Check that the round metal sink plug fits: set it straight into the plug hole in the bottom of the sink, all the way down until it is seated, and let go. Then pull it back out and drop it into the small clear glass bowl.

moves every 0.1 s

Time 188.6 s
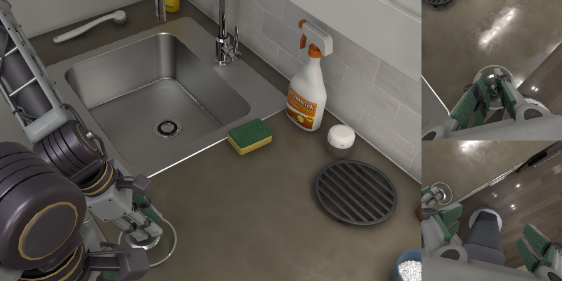C547 R465626300500600499482499402112e398587227 L472680368543590503507500400019e385589435

L499499500
L500503500e507504501
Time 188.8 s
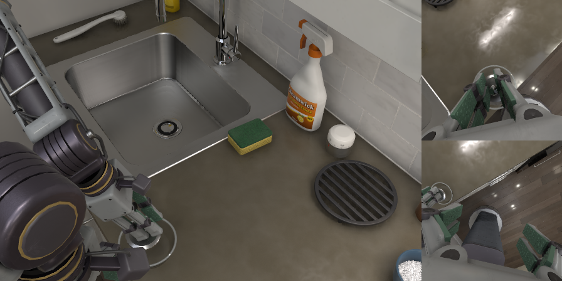C547 R465626300500600499482499402112e398587227 L472680368543590503507500400019e385589435

L500509500e512509504
L502518501e517514506
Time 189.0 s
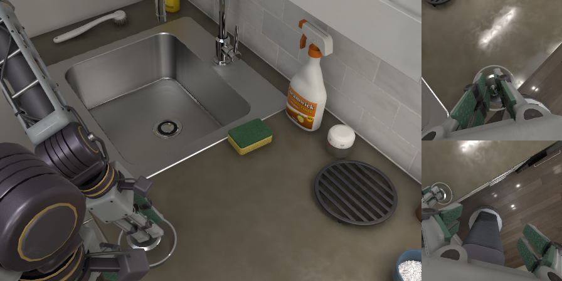C547 R465626299500600499482500402112e398587227 L473682368542590503507500400019e387590436

L503525502
L502524501
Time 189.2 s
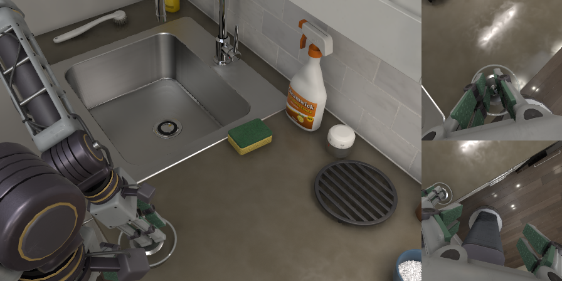C547 R465626299500600499482500402112e398587227 L473686368542591503507500400019e390593436

L500517500500500500500
L498511499
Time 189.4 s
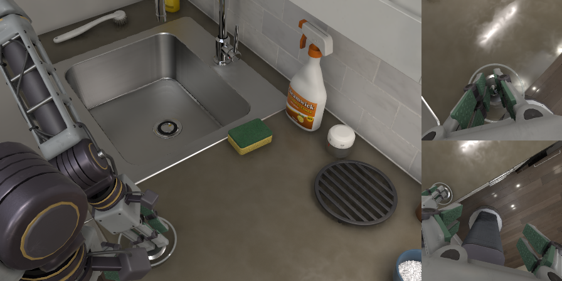C547 R466627300500600499482499402112e398587227 L474692369542591503507500400019e392593436

L498507499
L499503499
